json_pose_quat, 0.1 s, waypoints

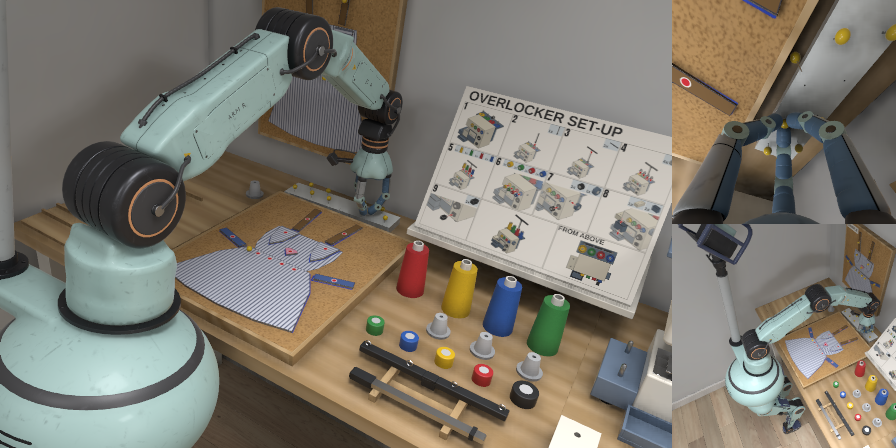R 614 -65 20, -1 0 -100, 100 -2 -1, 7, tips 0 -10 147, 11 6 147, -10 5 148. Base. Camera -525 -574 668, 78 40 -49, 50 -86 9
{"arm": {"position": [0.614, -0.065, 0.020], "rotation": [0.002, -0.714, -0.700, 0.001], "gripper": 0.007, "thumb": [0.000, -0.010, 0.147], "index": [0.011, 0.006, 0.147], "middle": [-0.010, 0.005, 0.148]}, "base": [0.000, 0.000, 0.000]}

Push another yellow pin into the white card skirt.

{"arm": {"position": [0.614, -0.064, 0.020], "rotation": [0.003, -0.717, -0.697, 0.002], "gripper": 0.000, "thumb": [0.000, 0.001, 0.140], "index": [-0.005, -0.003, 0.136], "middle": [0.006, -0.003, 0.136]}}
